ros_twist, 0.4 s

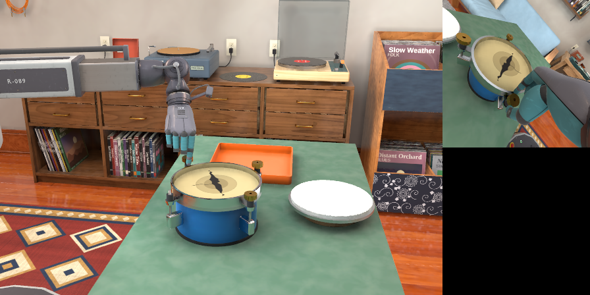R 649 -225 141, 0 1 -100, -11 -99 -1, 14, tips 15 24 122, 16 71 123, 6 35 86, -9 31 78, -18 33 69. Base. Camera 443 -1351 592, 24 91 -35, 97 -25 0

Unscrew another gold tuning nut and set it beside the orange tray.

twist: {linear: {x: -0.001, y: 0.001, z: 0.000}, angular: {x: 0.00, y: 0.00, z: 0.00}}
gripper: {position: 0.009}
thumb: {thumb_x: 0.000, thumb_y: -0.001, thumb_z: 0.000}
index: {index_x: 0.000, index_y: -0.014, index_z: 0.000}
middle: {middle_x: 0.000, middle_y: 0.000, middle_z: 0.000}
ring: {ring_x: 0.000, ring_y: 0.000, ring_z: 0.000}
little: {little_x: 0.000, little_y: 0.000, little_z: 0.000}
cmd_vel: {linear: {x: 0.000, y: 0.000}, angular: {z: 0.000}}
